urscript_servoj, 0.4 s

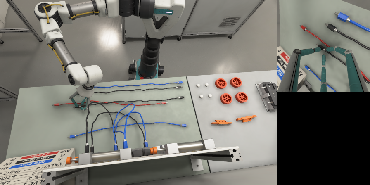R joints 104 70 -104 108 -118 86 122, 551 -436 23, 28 -39 -88, -8 90 -43, 23, tips 0 -18 200, 15 9 199, -15 9 199. Torso joints 291. Base. Camera 797 -125 904, -38 3 -93, -6 100 6
servoj([1.8175, 1.2226, -1.8092, 1.8914, -2.0541, 1.5030, 2.1297])
rq_move(222)
set_thumb([0.000, -0.018, 0.200])
set_index([0.015, 0.009, 0.199])
set_middle([-0.015, 0.009, 0.199])
set_torso([0.291])
set_base([0.000, 0.000, 0.0000])

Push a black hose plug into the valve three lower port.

servoj([1.8506, 1.2488, -1.8434, 1.9276, -2.0537, 1.5007, 2.1387])
rq_move(218)
set_thumb([0.000, -0.019, 0.200])
set_index([0.017, 0.010, 0.200])
set_middle([-0.016, 0.009, 0.200])
set_base([0.000, 0.000, 0.0004])
